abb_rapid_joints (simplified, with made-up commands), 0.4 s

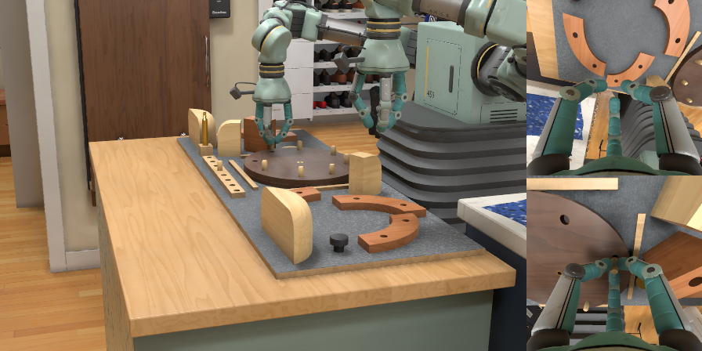R joints 104 28 -101 101 -110 100 -20, 489 -108 68, 0 1 -100, -50 -87 -1, 7, tips 0 -11 146, 10 6 147, -10 6 146. L joints 126 62 -103 105 -116 130 -49, 423 362 201, 0 -1 -100, 71 -71 0, 24, tips 0 20 147, 17 -10 147, -17 -9 147. Torso joints 279. Base. Camera 974 1565 479, -26 -93 -28, -96 27 0
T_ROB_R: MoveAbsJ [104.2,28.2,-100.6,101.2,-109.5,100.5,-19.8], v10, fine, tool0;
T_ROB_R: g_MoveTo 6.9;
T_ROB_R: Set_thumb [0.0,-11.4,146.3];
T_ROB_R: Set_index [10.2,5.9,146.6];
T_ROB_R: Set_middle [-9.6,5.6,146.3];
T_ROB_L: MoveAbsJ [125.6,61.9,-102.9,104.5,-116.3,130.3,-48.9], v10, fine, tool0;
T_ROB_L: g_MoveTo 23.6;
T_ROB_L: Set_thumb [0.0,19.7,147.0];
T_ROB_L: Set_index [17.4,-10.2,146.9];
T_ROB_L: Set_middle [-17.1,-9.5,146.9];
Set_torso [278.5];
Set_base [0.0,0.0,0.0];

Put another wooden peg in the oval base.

T_ROB_R: MoveAbsJ [102.9,28.4,-101.0,101.6,-110.3,99.4,-19.0], v30, fine, tool0;
T_ROB_R: g_MoveTo 0.0;
T_ROB_R: Set_thumb [0.0,-3.2,142.1];
T_ROB_R: Set_index [-1.2,-0.8,139.6];
T_ROB_R: Set_middle [1.6,-0.2,139.3];
T_ROB_L: g_MoveTo 23.8;
T_ROB_L: Set_thumb [0.0,19.8,147.0];
T_ROB_L: Set_index [17.2,-10.1,147.0];
T_ROB_L: Set_middle [-17.2,-9.6,146.9];
Set_base [0.1,0.0,0.0];
